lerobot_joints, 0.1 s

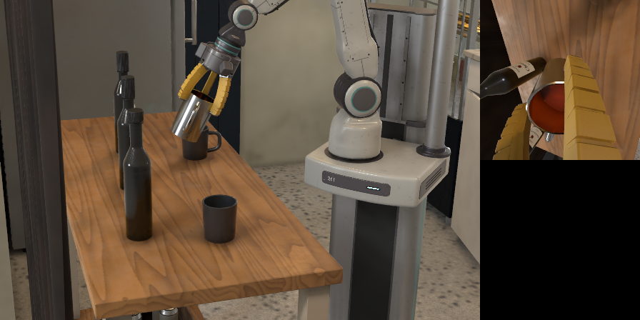R joints 51 6 121 27 73, 316 -316 203, 28 -34 -90, -76 49 -42, 76. Torso joints 522. Camera 1919 725 762, -81 -47 -35, -50 86 1
{"j1.pos": 51.0, "j2.pos": 5.6, "j3.pos": 121.1, "j4.pos": 27.3, "j5.pos": 73.5, "grip.pos": 75, "t1.pos": 522.2}

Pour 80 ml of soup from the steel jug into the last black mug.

{"j1.pos": 58.1, "j2.pos": 8.2, "j3.pos": 120.7, "j4.pos": 21.1, "j5.pos": 77.0, "grip.pos": 66, "t1.pos": 522.3}
